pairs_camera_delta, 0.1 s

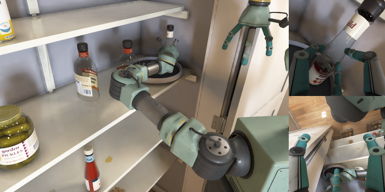R 338 -145 738, -2 86 51, -99 4 -10, 142, tips 0 -82 147, 71 41 147, -71 41 147. L 144 -251 1172, 22 -47 86, 42 -75 -51, 52, tips 0 30 145, 39 -20 146, -27 -12 144. Camera 509, 2 -86 -51

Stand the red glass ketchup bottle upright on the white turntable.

R: position x=+0 y=+0 z=+0 rotation rx=+0.1 ry=+0.0 rz=+0.1 | L: position x=+0 y=+0 z=-1 rotation rx=+0.1 ry=+0.0 rz=+0.0 grip=-15 thumb thumb_x=+0 thumb_y=-1 thumb_z=-1 index index_x=-7 index_y=+4 index_z=-1 middle middle_x=+4 middle_y=-1 middle_z=-1
